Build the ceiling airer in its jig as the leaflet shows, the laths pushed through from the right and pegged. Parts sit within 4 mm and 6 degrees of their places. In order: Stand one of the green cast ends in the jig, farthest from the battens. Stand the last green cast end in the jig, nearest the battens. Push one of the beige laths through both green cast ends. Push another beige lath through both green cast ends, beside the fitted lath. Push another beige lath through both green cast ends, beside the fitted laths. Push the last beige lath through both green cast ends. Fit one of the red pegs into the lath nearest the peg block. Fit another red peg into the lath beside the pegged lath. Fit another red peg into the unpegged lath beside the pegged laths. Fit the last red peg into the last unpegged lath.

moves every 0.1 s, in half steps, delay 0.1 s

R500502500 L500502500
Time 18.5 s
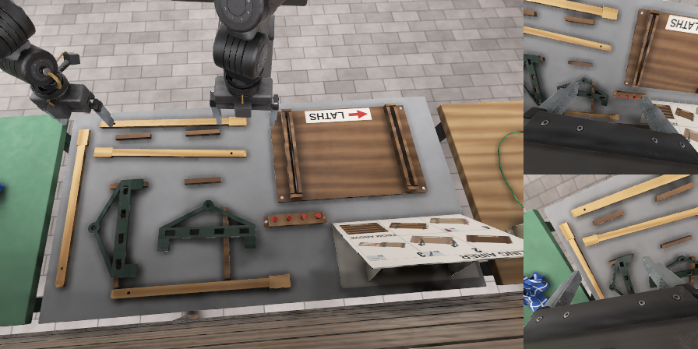C569 R390671353500600500600500496110e359556383 L494650341500600500600500496110e536536362

B499500506
B497500520
L503502501 B494500539
R506500499 B491500554
L510500502 B490499562
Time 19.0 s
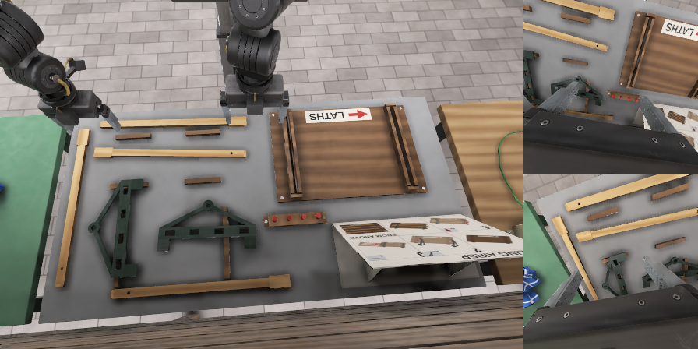C569 R397671347500600500600500503110e363556377 L501650343501600500600499503110e541536366

R507498501 B490499562
R503500501 B491500553
B493500539
R494504501 L493502499 B497500520
hold
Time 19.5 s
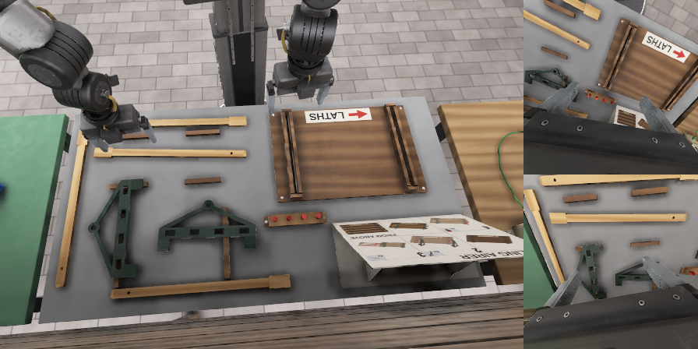C569 R420670337500600500598500522110e382556358 L524649353500600500597500522110e558536383

R496504500 L494504496
R497502499
hold
L503500503
hold
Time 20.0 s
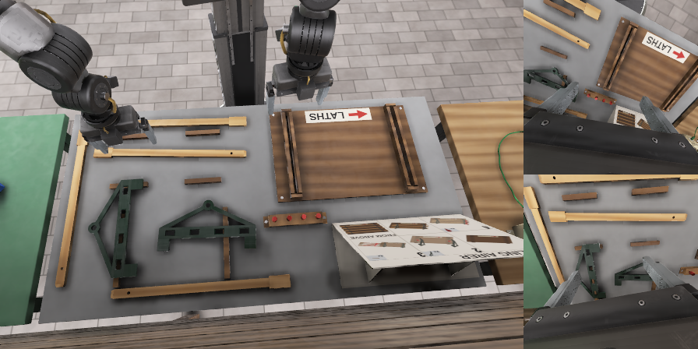C569 R420670336500600500597500522110e382556357 L523650352500600500597500522110e558536384

hold
hold
R480508513 L500506500500488500493e514510492
R459514531500502500493 L503510503500474500483e525520487
R434520550 L507512506500456500500e527522486
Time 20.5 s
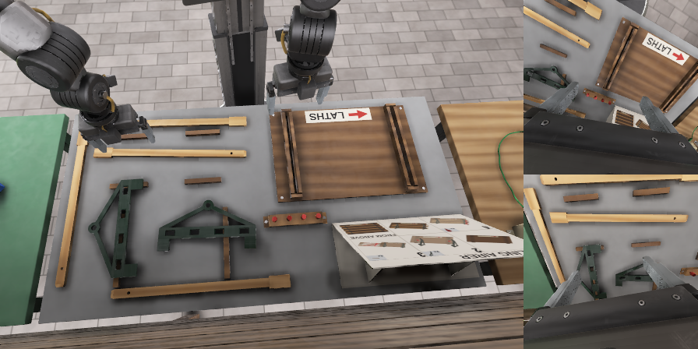C569 R417671338500600500598500522110e381556358 L523650352500600500596500527110e559537383

R418524561500504500490 L506514508500442500480e524524485
R407526568 L503514507500436500500e532530482
R405528569500504500496 L503514507500434500493e530532483
R407528568 L506514504500434500500
R407528568501504502495 L506512504500434500492
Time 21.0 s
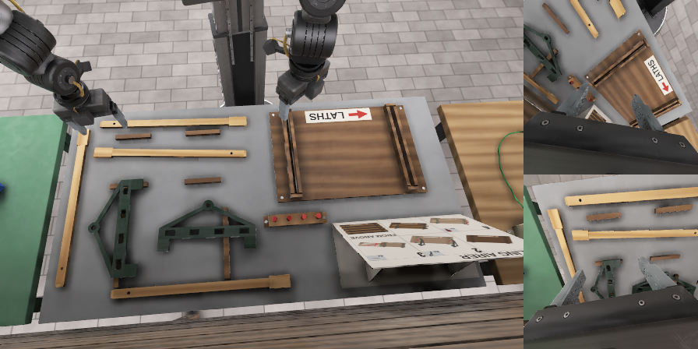C569 R396677353501600500598499519095e360563373 L524653354500600500570500571078e567544379

R415526565e430544600 L504512505500438500500
R419526561501502502494e454510585 L504510505499442498494
R417528555500502500500e476480567 L504510505499442498500
R409534552501504502493e487468551 L506512504500438500493
R418540533501506502500 L506512504500436500500
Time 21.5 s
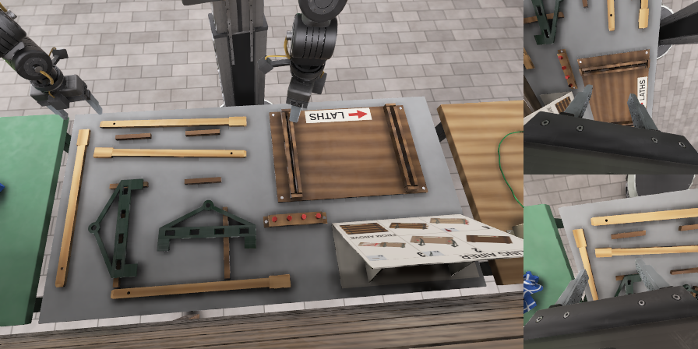C569 R375684369501600500598499517078e344570396 L525655355501600500524500597058e570548377

R438546503501506502495 L506512504500434500493
R471548462 L503512503500434500500
R502546428498504501500e478620501 L503510501500438500500
R521538413499506503497e475684517 L503510501500440500494e507510497
R531530415e494718516 L503510503500446500500
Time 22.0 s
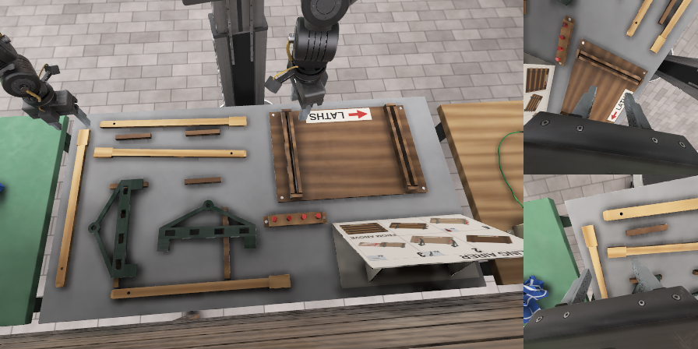C569 R366695362501600500599499513070e341580400 L526658355500600500468500595044e573552376

R536524421500504500497e522696486 L504510505500448500494
R540522426e539626453 L504508505500452500500
R540520426e541562433 L505508502500454500500
R538516425501500502497e539530429 L505510502500456500500
R541520417501502502500e546522419 L506512504500448500500
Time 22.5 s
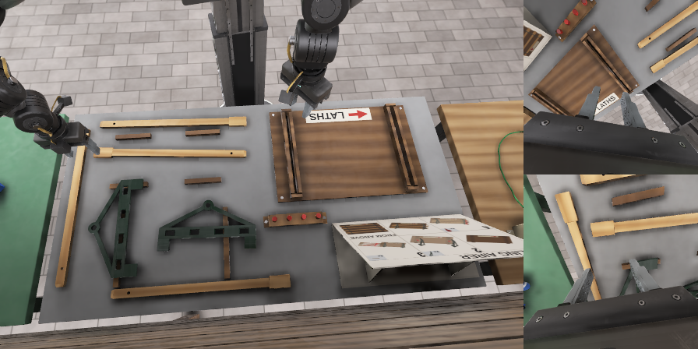C569 R374700343501600500599499511064e345618395 L527660356500600500431500573038e574554375

R545524407498504501497e556524413 L504512505500440500500
R548528399e564522411 L504512505500436500500
R549528396500502500497e574514408 L504514505500434500500
R551528395500502500500e580502407 L506514504500434500500
R551528395498502501497e586492407 L507516506500436500500
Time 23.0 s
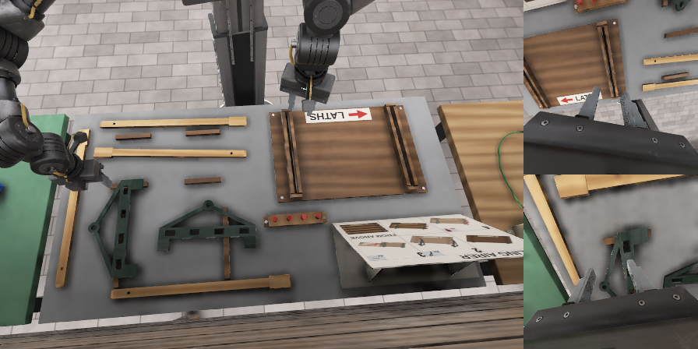C569 R386707319501600501600499509057e360623373 L528662357500600500404500527038e577558373

R548528399498504501500e593488412 L507514506500448500500
R546526404e602494419 L504512505500464500500
R533528429498502501500 L502506504500480500500
R518534462
R506530489
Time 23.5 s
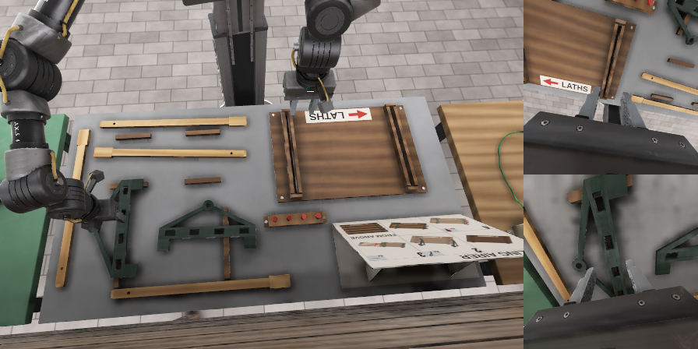C569 R396713296500600500600500507054e383622352 L529665358500600500400500493038e579562373

hold
hold
hold
R502502499
hold
